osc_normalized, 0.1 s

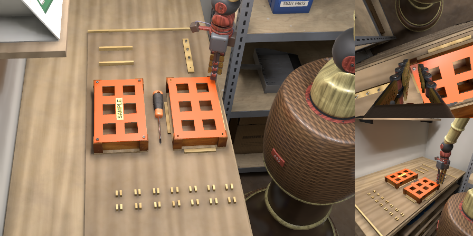R 256 -311 99, 0 0 -100, 64 77 0, 19. Base. Camera 978 623 1208, -35 -55 -75, -87 48 5

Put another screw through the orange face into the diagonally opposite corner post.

[-0.002, -0.043, 0.014, 0.002, 0.002, 0.180, 0.71, 0.000, 0.000, 0.000]
